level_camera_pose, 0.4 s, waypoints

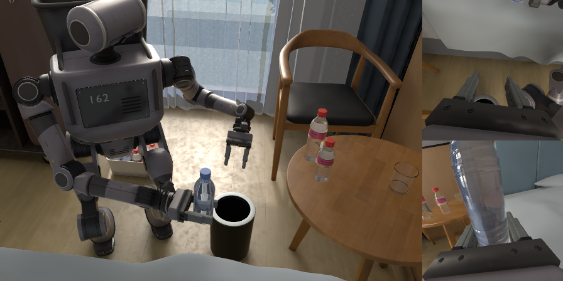R 17 845 762, 97 4 -24, -24 0 -97, 57. L 110 913 1069, -18 65 -74, -97 -1 24, 58. Camera 1533, 1 60 80, 100 -2 0
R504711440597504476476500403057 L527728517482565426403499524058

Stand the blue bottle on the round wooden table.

R504711441597503475475500403051 L520701492468564430409499541058
